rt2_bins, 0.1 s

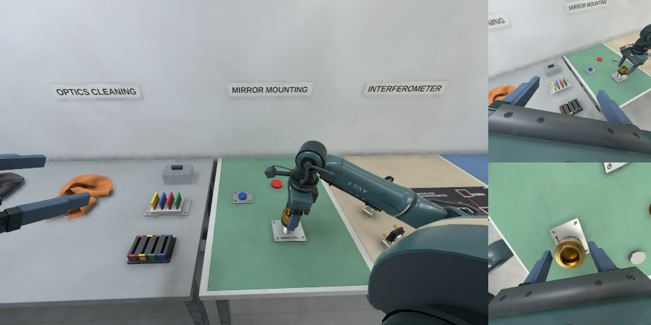R 381 -313 79, 4 7 -100, 84 -54 0, 70. L 435 135 336, 59 -65 -48, -80 -55 -24, 110. Base. Camera 109 -37 528, 74 -34 -58, -42 -91 0

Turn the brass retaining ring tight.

0 128 128 128 124 129 131 94 128 128 128 128 128 128 0 128 128 128
